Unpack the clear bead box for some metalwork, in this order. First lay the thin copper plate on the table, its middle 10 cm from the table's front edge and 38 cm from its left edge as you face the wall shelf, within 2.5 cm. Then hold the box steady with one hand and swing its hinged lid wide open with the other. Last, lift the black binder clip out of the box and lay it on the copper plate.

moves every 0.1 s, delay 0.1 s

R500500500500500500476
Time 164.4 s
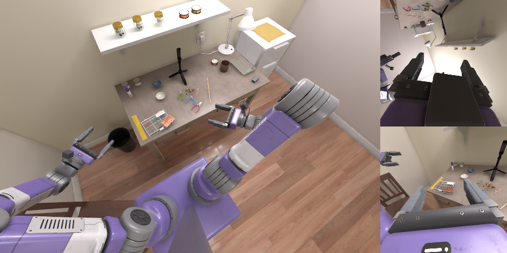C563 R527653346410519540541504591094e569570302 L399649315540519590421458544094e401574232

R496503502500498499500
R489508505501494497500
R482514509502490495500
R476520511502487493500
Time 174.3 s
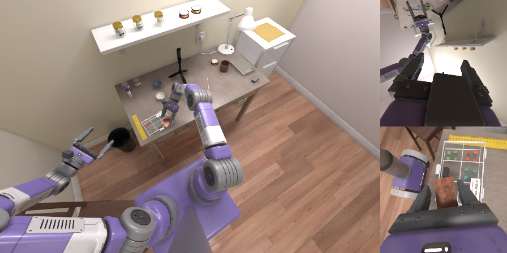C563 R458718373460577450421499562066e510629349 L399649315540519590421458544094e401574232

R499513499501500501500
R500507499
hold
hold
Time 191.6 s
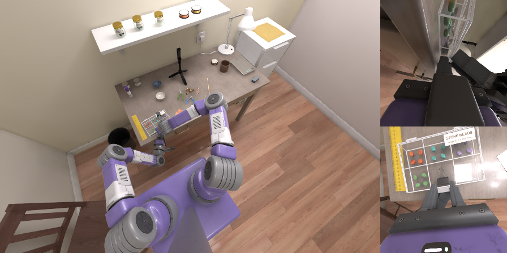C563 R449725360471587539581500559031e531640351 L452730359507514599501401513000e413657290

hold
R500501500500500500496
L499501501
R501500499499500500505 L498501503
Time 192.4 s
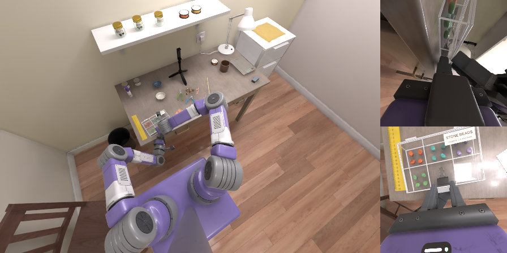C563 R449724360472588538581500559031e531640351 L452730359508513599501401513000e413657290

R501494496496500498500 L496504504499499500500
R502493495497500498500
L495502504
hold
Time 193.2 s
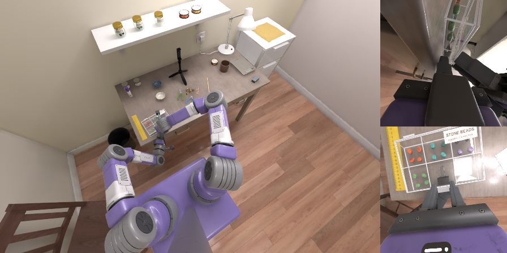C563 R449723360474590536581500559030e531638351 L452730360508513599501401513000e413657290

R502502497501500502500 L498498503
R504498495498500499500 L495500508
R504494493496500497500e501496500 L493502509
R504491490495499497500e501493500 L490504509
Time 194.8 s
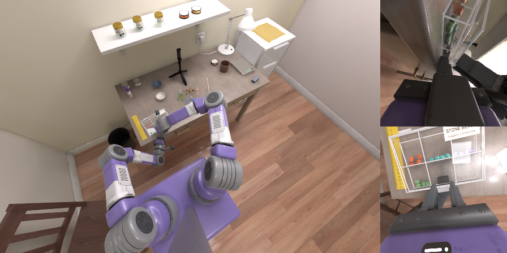C563 R449723359476592532581500559030e530638351 L452731360508514599501401514000e413658290

R500498501491500493500 L500499499
R499496501490501492500 L500498499
R499493502489501491500
R499488502488500491500 L499499500
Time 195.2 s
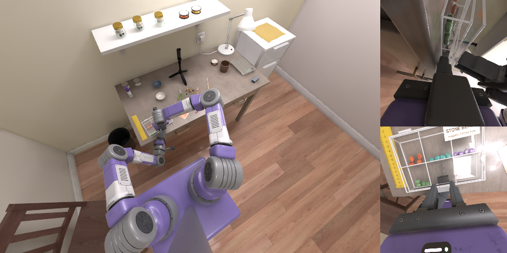C563 R449722360487598518581500558030e526635351 L452731359507514599501401514000e413657290

R498485503487500491500 L500499498
R497483504487500490500 L500494494498501500500
R496483504487500490500 L500490490495502500500
R496485504489500492500 L496488492491504501500
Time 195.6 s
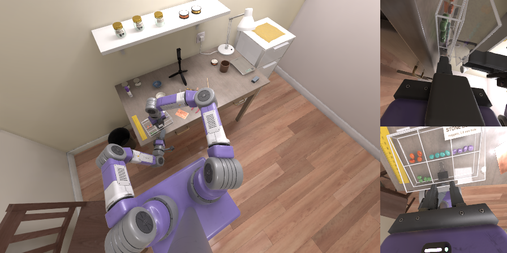C563 R448715361502600498581500559031e518633351 L452729357508516598501401516000e412656290

R497488503491500494500 L491489494488507502500
R498493502 L489489495486508503500
R499498501499500499500 L489490496485508503500
L487490500486507502500
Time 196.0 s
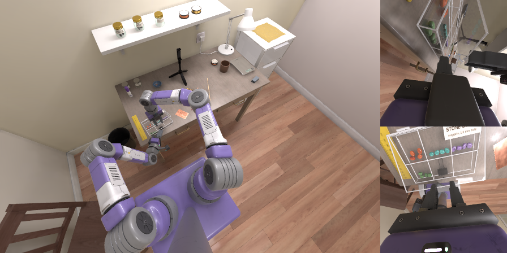C563 R447711362509599487581500559030e511633349 L448724355516534593507406533000e407640290

L484492504489505502500
L483497513493503501500
L484502519
L490507514
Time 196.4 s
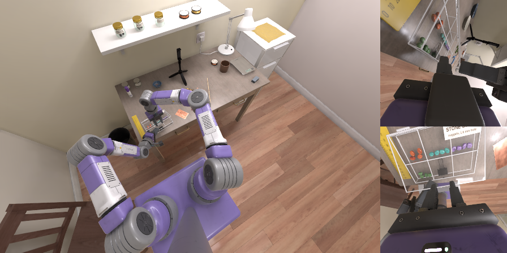C563 R447711362509599487581500559030e511633349 L441722358521547586511412546000e405626289

L496511506
R500499500 L499508501
hold
hold
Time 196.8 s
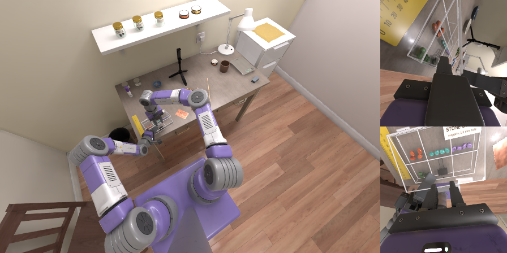C563 R447711363509599487581500559030e511633349 L439724361522547586511412545000e405629289

hold
R498495502502500501509
R496489505504500503500
R493481510507501506500e508489502
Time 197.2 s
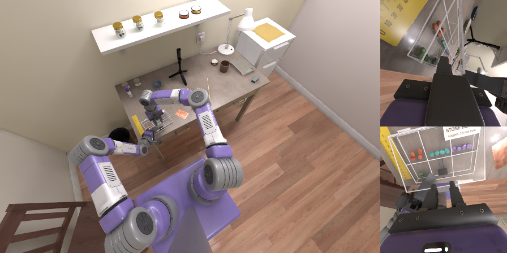C563 R447710363508599489581500559031e511633349 L439724361522546586511411545000e405629289

R490476515510501507500e509485501
R486473520512500508509e506484500
R482473524512500509497
R480476528512500509500
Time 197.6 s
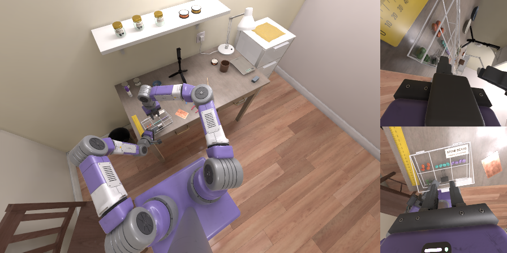C563 R441698370497600504581500558030e514626350 L439724361521546586511411545000e405628289

R479480530512500509500
R477486531512500509497
R483492524509500506500
R493498511504500502497
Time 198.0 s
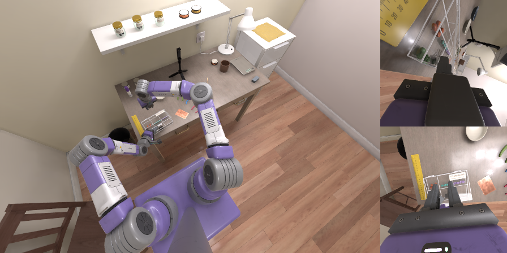C563 R432691383484596522581500558023e513622349 L439724361521546586511411545000e405628289

hold
R500501500500500500497
hold
R500500500500500500497 L500500500500500500500
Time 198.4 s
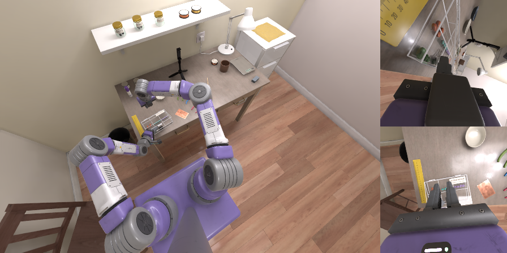C563 R431690384483596523581500558017e512622349 L439724361521546586511411545000e405628289

hold
R500500501500500500497
hold
R500500500500500500497
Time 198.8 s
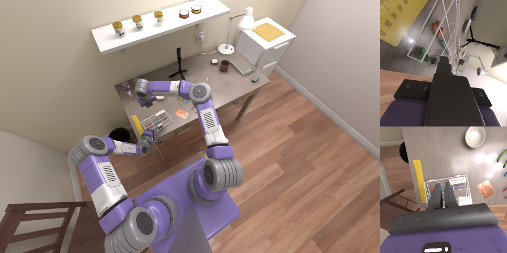C563 R431690385483596523581500558011e512622349 L439724361521546586511411545000e405628289

hold
R500500500500500500497
hold
R500501500500500500540
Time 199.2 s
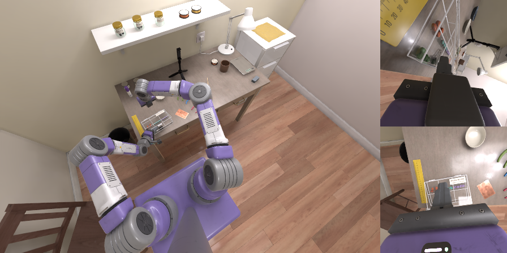C563 R431690385483596523581500558000e512622349 L439724361521546586511411545000e405628289

R503504495501500501540
R507509490502500501540
R512513484503500502540
R516517479505500503540
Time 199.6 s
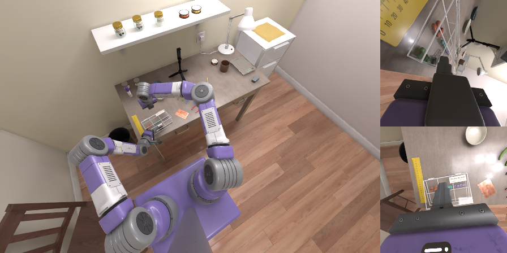C563 R433693382482595525581500558000e514622349 L439724361521546586511411545000e405628289

R518521476505500504540
R518522474505500504540
R518521474505500504540e520505502
R518520475505500504538e518509502
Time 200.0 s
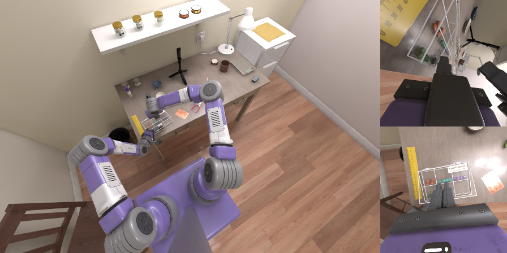C563 R441702371477592533581500558014e524621350 L439724361521546586511411545000e405628289

R515517479504500503500e512508501
R511513484503500502500e509508501
R506508491
R502503497
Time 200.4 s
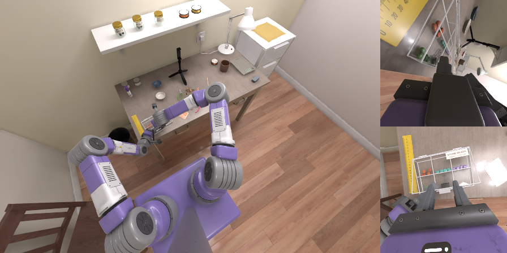C563 R447708362473588538581500558045e530624351 L439724361521546586511411545000e405628289

R501501500500500500500
hold
hold
R499503500
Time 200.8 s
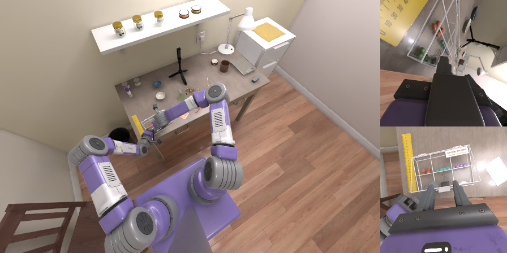C563 R447709362473588538581500558045e530625351 L439724361521546586511411545000e405628289

R500509499
R500511499
R501509500
R500505500
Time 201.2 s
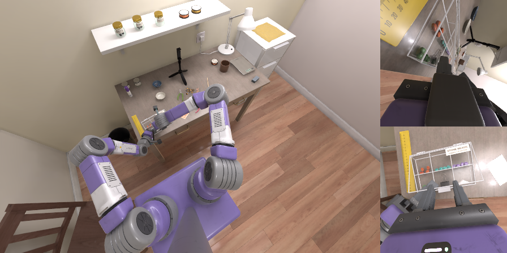C563 R447712362473588538581500558045e530627351 L439724361521546586511411545000e405628289

R500502500
hold
R500500500500500500497
R500500500500500500496
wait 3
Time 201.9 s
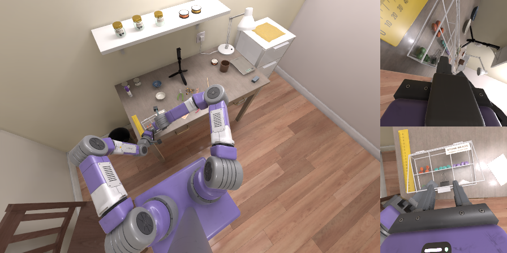C563 R447713362473588538581500558045e529628351 L439724361521546586511411545000e405628289

R500500500500500500497
hold
R500500500500500500497
hold
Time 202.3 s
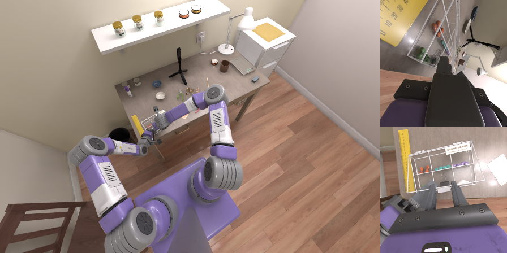C563 R447713362473588538581500558038e529628351 L439724361521546586511411545000e405628289

R500500500500500500497
hold
R500500500500500500497
hold
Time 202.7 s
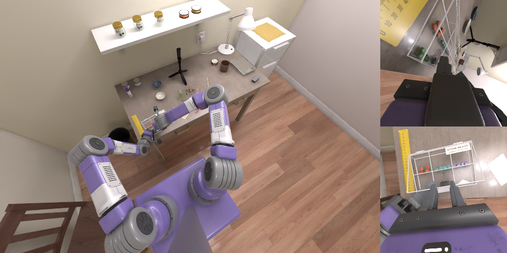C563 R447713362473588538581500558032e529628351 L439724361521546586511411545000e405628289

hold
hold
hold
R499495502
R497489504
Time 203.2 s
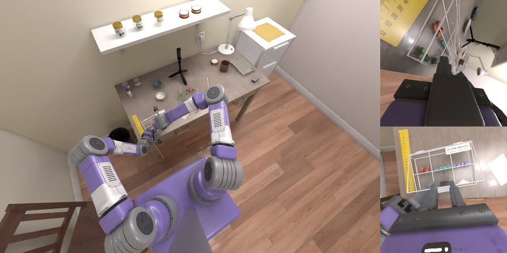C563 R447713362473588538581500558031e529628351 L439724361521546586511411545000e405628289

R494482508501500501500
R492477511502500501496
R489472516503500502508
R486472520503500502500
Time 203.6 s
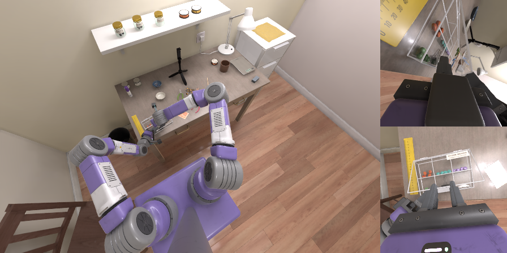C563 R445706365472588539581500558031e529623351 L439724361521546586511411545000e405628289

R483474523503500502500
R481477526504500503500e492496499
R480481528504500503500e491501500
R479486529504500503500
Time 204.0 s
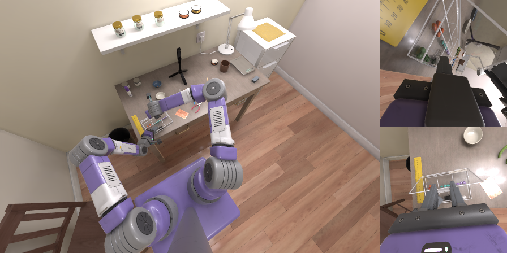C563 R438695375469585543581500558031e526618350 L439724361521546586511411545000e405628289

R478491530504500503500
R478495530504500503500
R478499531504500503500
R478503531505500503500
